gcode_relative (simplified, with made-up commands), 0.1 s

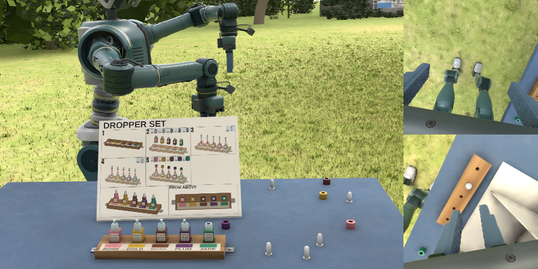R 397 -322 193, 0 0 -100, 68 -73 0, 26. L 461 62 351, 0 0 -100, 0 -100 0, 110. Base. Camera 520 -1946 612, -9 96 -25, 100 8 -4

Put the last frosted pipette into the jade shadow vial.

T1 G91 G1 X0.5 Y1.5 Z-23.8 A-0.1 B0.2 C-0.8 S25.5
